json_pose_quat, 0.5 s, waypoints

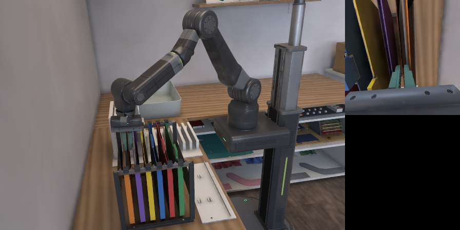R 625 247 245, 6 0 -100, 100 -1 6, 7. Base. Camera 592 1194 766, -14 -91 -40, -98 17 -5
{"arm": {"position": [0.625, 0.247, 0.245], "rotation": [0.020, 0.710, 0.704, 0.020], "gripper": 0.007}, "base": [0.000, 0.000, 0.000]}

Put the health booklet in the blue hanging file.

{"arm": {"position": [0.619, 0.238, 0.310], "rotation": [0.018, 0.710, 0.704, 0.019], "gripper": 0.022}}
